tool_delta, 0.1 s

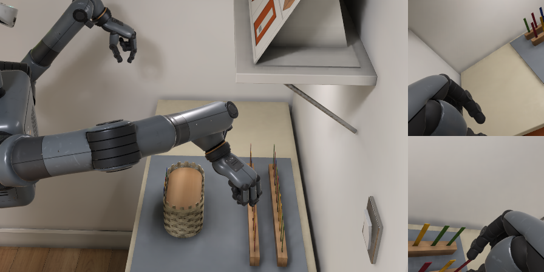R 108 961 1198, 9 100 -1, 77 -7 -64, 5, tips 16 31 124, 25 61 124, 6 44 74, -13 40 67. L -250 853 1792, 0 100 0, -99 0 -17, 5, tips 17 -32 124, 25 -61 125, 6 -44 75, -13 -40 67. Base. Camera 1134, 0 54 84, 100 0 0

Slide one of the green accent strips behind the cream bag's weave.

R514559506t500500500i500500500m500500500r500500500 L500500500500500500499t500500500i500500500m500500500r500500500 B500500500
